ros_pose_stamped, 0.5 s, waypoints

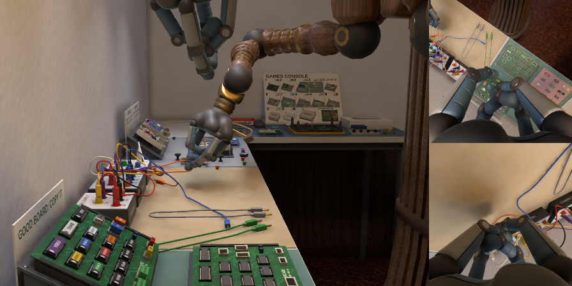R 557 -191 63, 47 17 -87, 81 30 50, 0, tips 0 21 147, -3 1 163, 0 -24 106, -13 5 177. L 540 367 363, -23 -30 -93, -96 25 15, 0, tips 0 -20 151, 20 0 179, 0 24 108, -20 0 179. Base. Camera 581 1174 383, -6 -98 -18, -100 6 0
right_pose: {position: {x: 0.5575, y: -0.1906, z: 0.0630}, orientation: {x: 0.554, y: 0.791, z: 0.213, w: 0.148}}
right_gripper: {position: 0.0000}
right_thumb: {thumb_x: 0.0000, thumb_y: 0.0210, thumb_z: 0.1467}
right_index: {index_x: -0.0028, index_y: 0.0011, index_z: 0.1629}
right_middle: {middle_x: 0.0000, middle_y: -0.0241, middle_z: 0.1063}
right_ring: {ring_x: -0.0135, ring_y: 0.0046, ring_z: 0.1775}
left_pose: {position: {x: 0.5401, y: 0.3665, z: 0.3634}, orientation: {x: 0.609, y: -0.770, z: 0.048, w: 0.184}}
left_gripper: {position: 0.0000}
left_thumb: {thumb_x: 0.0000, thumb_y: -0.0196, thumb_z: 0.1505}
left_index: {index_x: 0.0203, index_y: 0.0001, index_z: 0.1786}
left_middle: {middle_x: 0.0000, middle_y: 0.0236, middle_z: 0.1076}
left_ring: {ring_x: -0.0201, ring_y: 0.0002, ring_z: 0.1786}
base: {forward: 0.0000, left: 0.0000, turn_left: 0.000}

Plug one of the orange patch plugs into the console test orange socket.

right_pose: {position: {x: 0.5597, y: -0.1893, z: 0.0591}, orientation: {x: 0.606, y: 0.758, z: 0.188, w: 0.151}}
right_thumb: {thumb_x: 0.0000, thumb_y: 0.0260, thumb_z: 0.1430}
right_index: {index_x: -0.0177, index_y: 0.0004, index_z: 0.1497}
right_middle: {middle_x: 0.0000, middle_y: -0.0259, middle_z: 0.1129}
right_ring: {ring_x: 0.0017, ring_y: 0.0006, ring_z: 0.1674}
left_pose: {position: {x: 0.5401, y: 0.3666, z: 0.3633}, orientation: {x: 0.609, y: -0.770, z: 0.048, w: 0.184}}
left_thumb: {thumb_x: 0.0000, thumb_y: -0.0256, thumb_z: 0.1416}
left_index: {index_x: 0.0199, index_y: 0.0000, index_z: 0.1782}
left_middle: {middle_x: 0.0000, middle_y: 0.0256, middle_z: 0.1129}
left_ring: {ring_x: -0.0196, ring_y: -0.0002, ring_z: 0.1782}
base: {forward: 0.0001, left: -0.0001, turn_left: 0.000}
